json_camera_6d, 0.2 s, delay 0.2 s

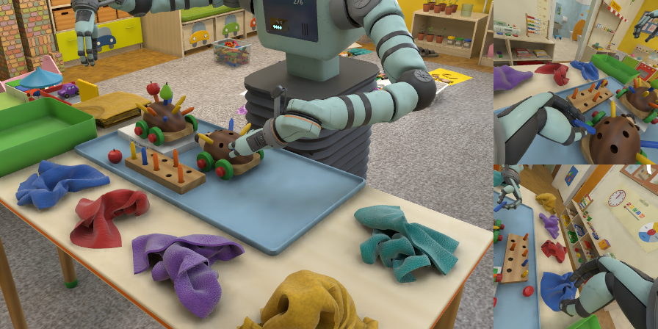R -379 -259 1209, 2 88 48, -2 48 -88, 32, tips 13 17 105, 20 61 105, 5 62 106. L -17 -41 1128, -24 9 97, 85 -47 25, 5, tips 13 -30 104, 21 -49 105, 5 -46 105. Base. Camera 609, -1 -88 -47
{"right": {"position": [-0.379, -0.259, 1.209], "rotation": [1.000, -0.003, -0.029, -0.024, 0.477, -0.878], "gripper": 0.032, "thumb": [0.013, 0.017, 0.105], "index": [0.020, 0.061, 0.105], "middle": [0.005, 0.062, 0.106]}, "left": {"position": [-0.017, -0.041, 1.128], "rotation": [-0.478, -0.878, -0.038, 0.846, -0.471, 0.251], "gripper": 0.005, "thumb": [0.013, -0.030, 0.104], "index": [0.021, -0.049, 0.105], "middle": [0.005, -0.046, 0.105]}, "base": [0.000, 0.000, 0.000]}

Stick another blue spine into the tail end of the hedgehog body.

{"right": {"position": [-0.380, -0.259, 1.209], "rotation": [1.000, -0.005, -0.030, -0.024, 0.476, -0.879], "gripper": 0.032, "thumb": [0.013, 0.017, 0.105], "index": [0.020, 0.061, 0.105], "middle": [0.005, 0.062, 0.106]}, "left": {"position": [-0.014, -0.035, 1.142], "rotation": [-0.493, -0.866, -0.080, 0.832, -0.497, 0.247], "gripper": 0.000, "thumb": [0.013, -0.034, 0.103], "index": [0.020, -0.047, 0.104], "middle": [0.005, -0.045, 0.105]}, "base": [0.000, 0.000, 0.000]}
